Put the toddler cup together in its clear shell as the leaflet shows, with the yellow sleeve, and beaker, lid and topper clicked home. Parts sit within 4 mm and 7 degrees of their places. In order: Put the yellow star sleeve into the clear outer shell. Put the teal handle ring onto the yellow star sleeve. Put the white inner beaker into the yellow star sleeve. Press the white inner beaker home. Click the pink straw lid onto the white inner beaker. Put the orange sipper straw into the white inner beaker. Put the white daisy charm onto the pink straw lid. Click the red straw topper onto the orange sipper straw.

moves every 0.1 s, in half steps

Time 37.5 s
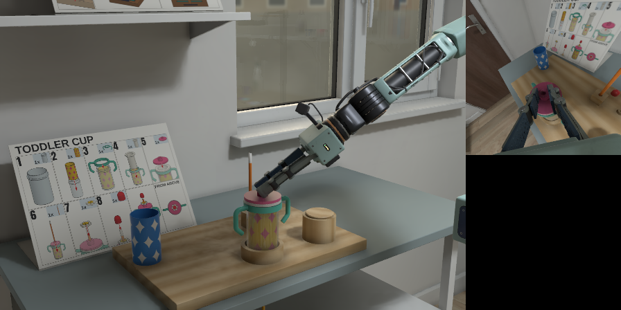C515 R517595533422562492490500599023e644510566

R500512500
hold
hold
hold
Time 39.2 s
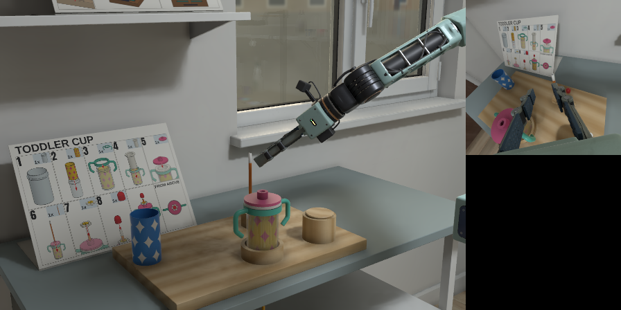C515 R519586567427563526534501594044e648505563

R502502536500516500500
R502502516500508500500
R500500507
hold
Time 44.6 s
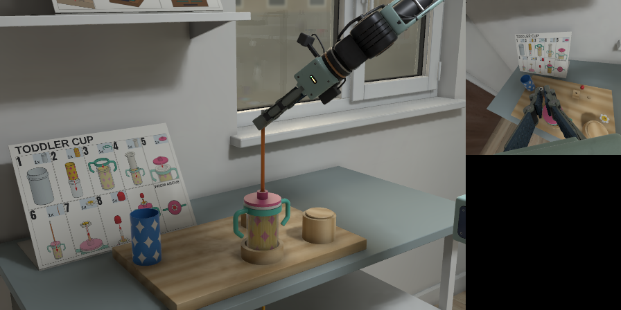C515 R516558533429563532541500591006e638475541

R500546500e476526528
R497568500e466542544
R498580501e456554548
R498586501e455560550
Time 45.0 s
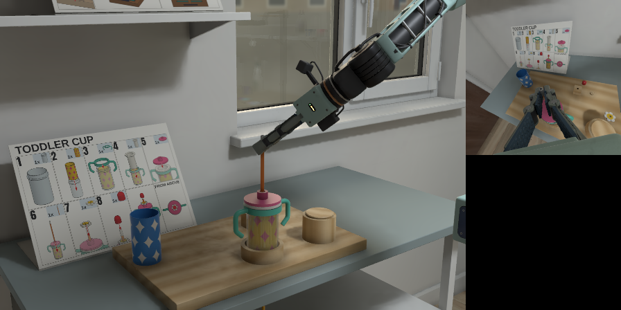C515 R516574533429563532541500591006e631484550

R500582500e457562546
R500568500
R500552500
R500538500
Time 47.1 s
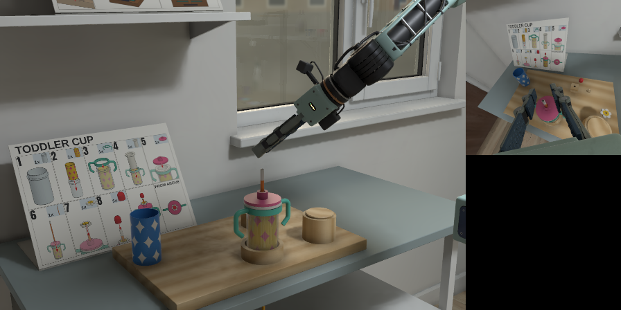C515 R518572537433567532544501590039e634481547

R542538561485514481500e522492493
R544566564484514479505e510514513
R546572563486514478500e503522520
R547572562486516478505e498526524
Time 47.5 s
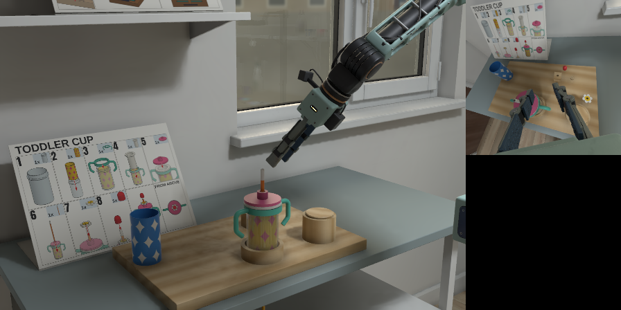C515 R527581548446578530552503585048e637482548

R547572562486516478500e496530528
R546572563484516479505e496536531
R546572563484516479500e497542532
R546572560486514478505e495548534
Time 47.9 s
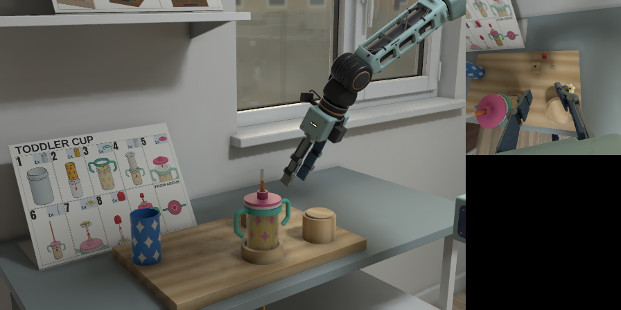C515 R538599564465590525564504577058e637490555

R547572562486514478500e494552535
R545570559487514480504e493552533
R539566551488514481500
R527556535492510486500
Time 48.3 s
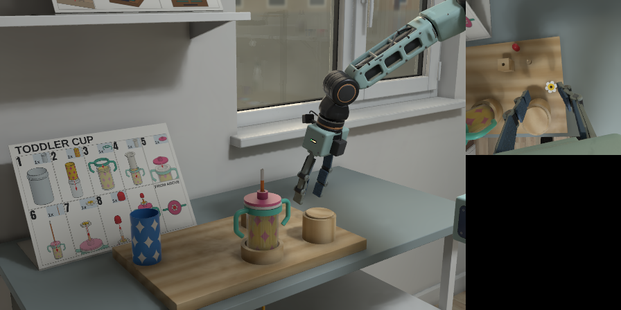C515 R547615576482597518571501570067e635501562

R512544516
R504528505
R500512500
hold
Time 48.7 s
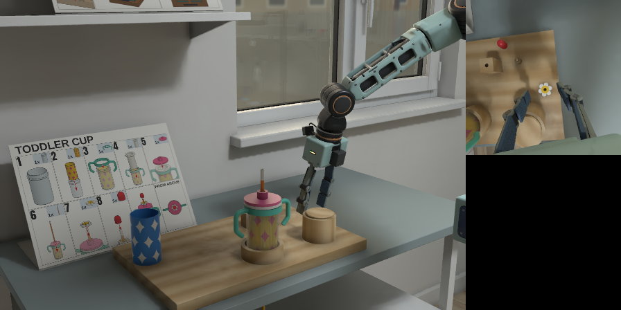C515 R549621579485597517573500569067e633505564

hold
hold
R500498500501508502500
R499500498504518502500
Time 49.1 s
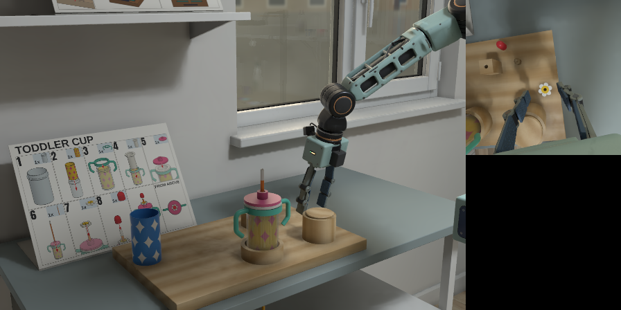C515 R549621579485597518576500566067e633505564

R498500497506526501500e480490493
R499500498507532502500
R499500498507534502500
R499500496508532501500
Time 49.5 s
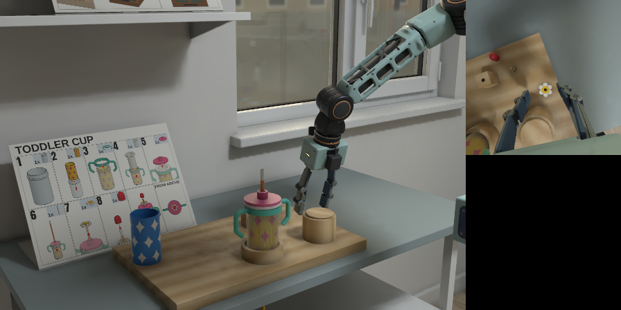C515 R548621578488596526589498546067e628502562

R499500496508532501500
R500500497508534501500e471498495
R499500498508534501500
R498500497508534504500
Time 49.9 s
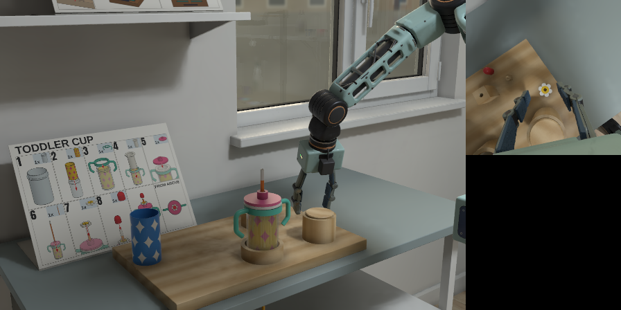C515 R548621577495594535598497522067e621501560

R499500496508534504500
R499500496508534501500
R498500497508532501500
R499500496507532502500e472510496
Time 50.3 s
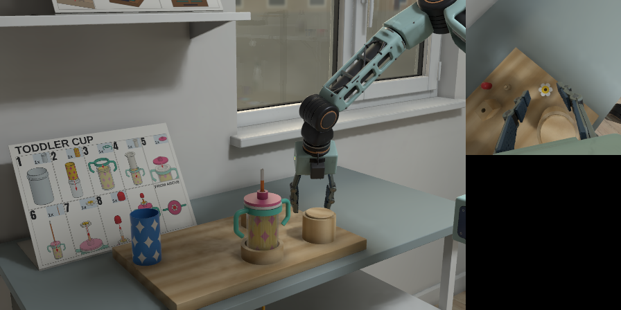C515 R548621577503591541600498497067e614501558

R502500496507530502500
R500500497507526502500
R499500498506520501500
R499500498503514500500
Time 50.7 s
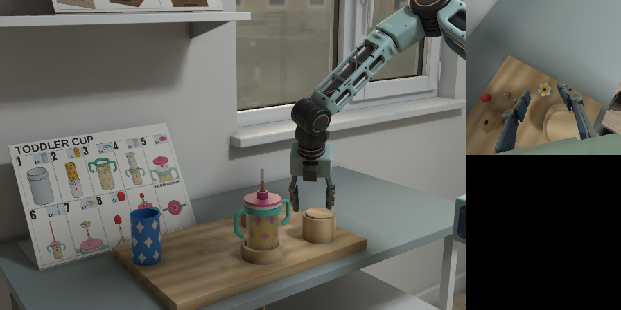C515 R548621576510589544598500478067e609503557

hold
R501500502500502500500
hold
R500500500
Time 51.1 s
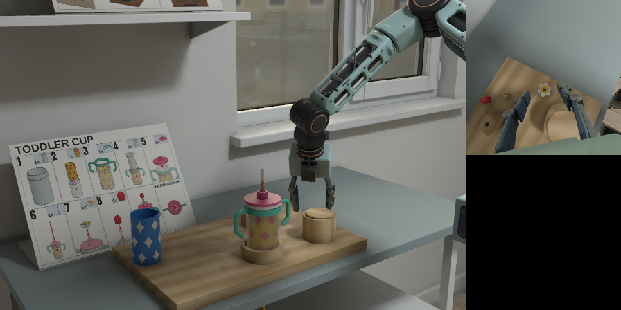C515 R548621576511589544597500476067e608503557

R501504502
R503520510
R504538522
R503542518
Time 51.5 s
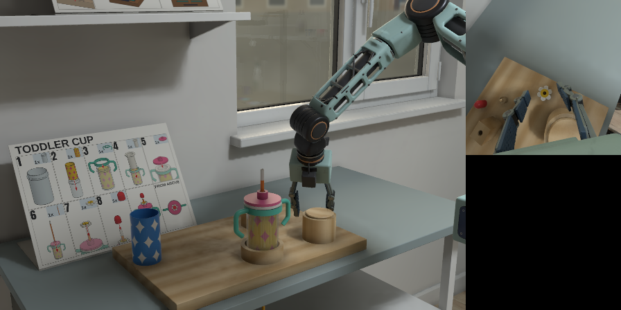C515 R549627579511589544597500476067e607506558

R502532506e496526511
R501518502
hold
R500500500
R500500500500500500469
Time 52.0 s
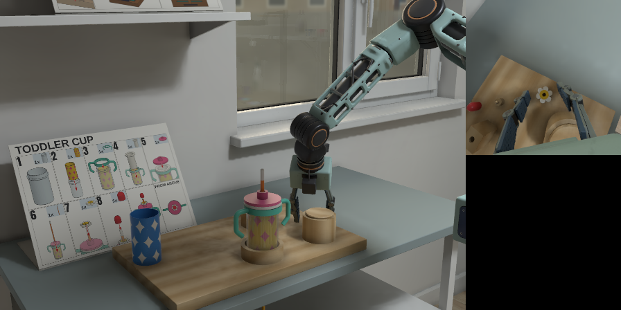C515 R549630579511589544597500476067e607509560

hold
hold
hold
hold
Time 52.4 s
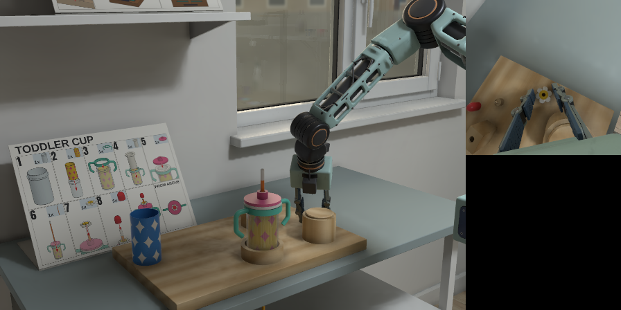C515 R549630579511589544597500476039e607509560

hold
hold
hold
R498478501
R497450500
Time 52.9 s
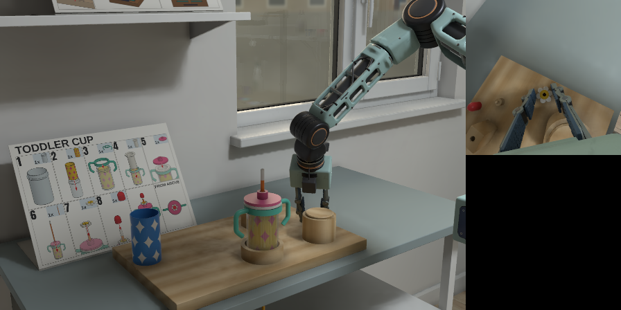C515 R549628580511589544597500476039e607508559

R495422494500496500500e522450483
R487410487500492500500e524444479
R474416472500482500500e515448473
R458428459502472499500e504458472
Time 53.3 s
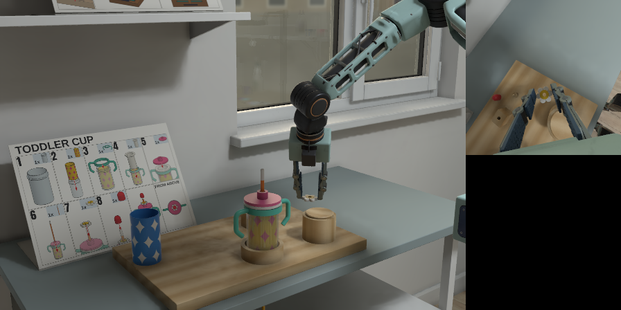C515 R546610576507589544599500484039e612496555

R450438450502468499500e498466474
R447444447500466500500e495472476
R447448447500466500500e494476479
R446450446500466500500e495478481
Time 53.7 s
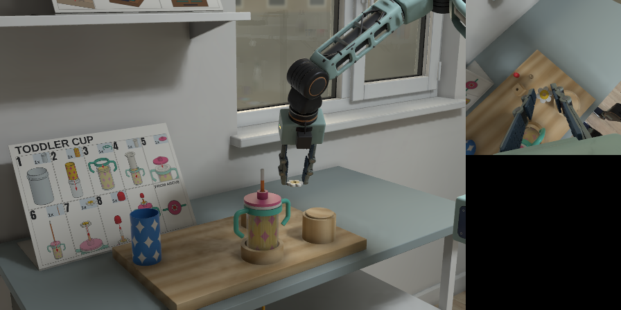C515 R535597565496589545600500509039e611489549

R446448446500466500500e495480481
R447446447500466500500e497482482
R447446447500466500500e498484484
R447448447500466500500e495486486
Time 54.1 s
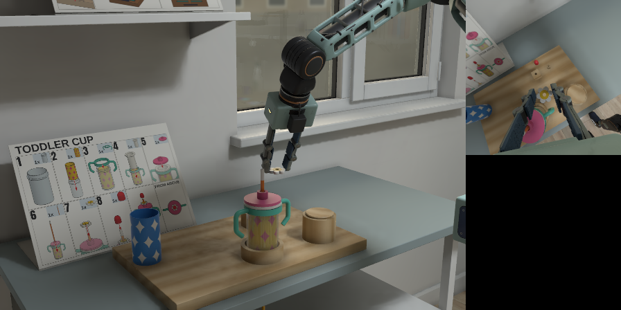C515 R523586553484589543594500535039e610485545

R450452450500468500500e494490489
R457456457500472500500
R469468469500478500500
R479478479498486501500
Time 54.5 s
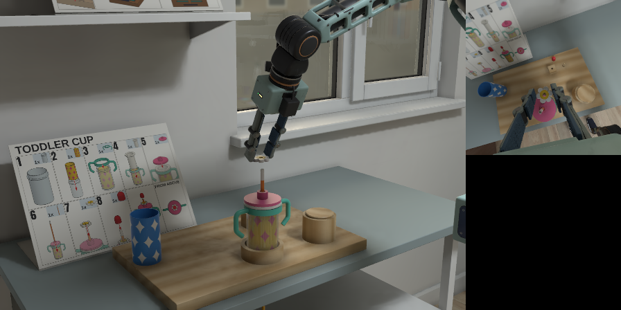C515 R515577544477589539585499552039e609483543

R487490490498494501500
R496498498500498500500
hold
hold
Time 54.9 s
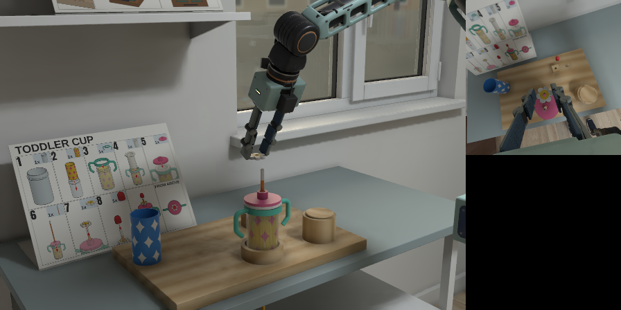C515 R512575542475589538583500556039e609483543

R509500478
R514500459
R512504456
R507508467e494500495
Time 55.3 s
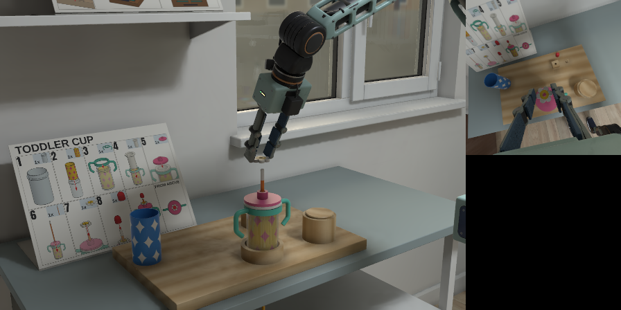C515 R515575535474589538583500556039e608481540

R505514484
R502516496
R500516500
R500518500
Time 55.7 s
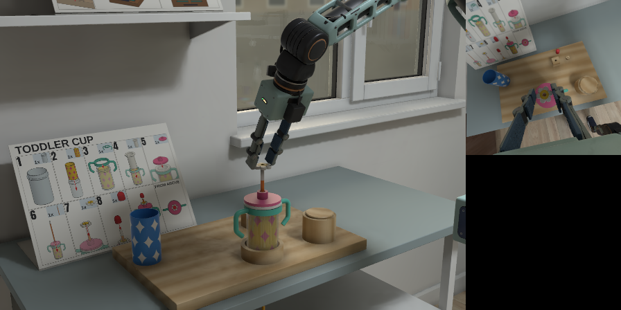C515 R515579533475589538583500556039e607482540

R500526500
R500536500
R500542500
R502542499
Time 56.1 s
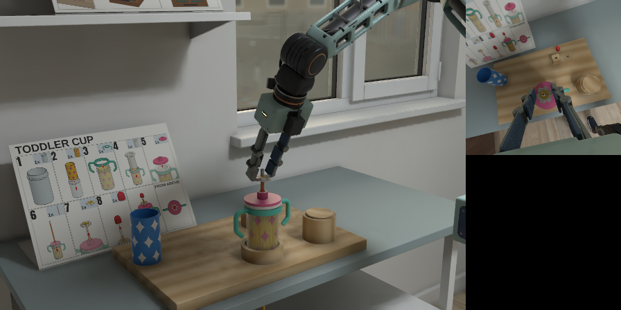C515 R515586533475589538583500556039e604485541

R502532499e488518511
R500524500
R500514500
hold
